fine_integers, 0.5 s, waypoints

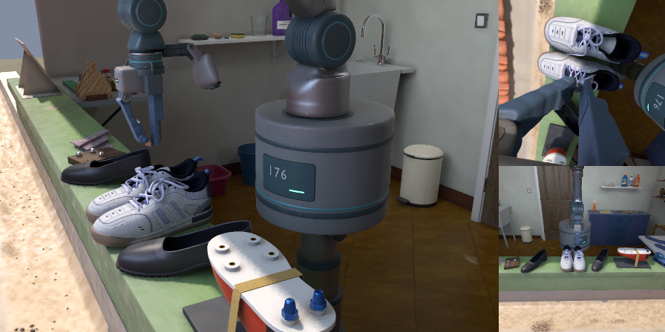R 420 -158 196, -1 -1 -100, -92 40 1, 12. Base. Camera 1060 598 470, -74 -59 -33, -62 79 -1
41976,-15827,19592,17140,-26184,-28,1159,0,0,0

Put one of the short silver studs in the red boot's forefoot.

46851,-1686,19677,25298,-18536,-175,914,28,6,2
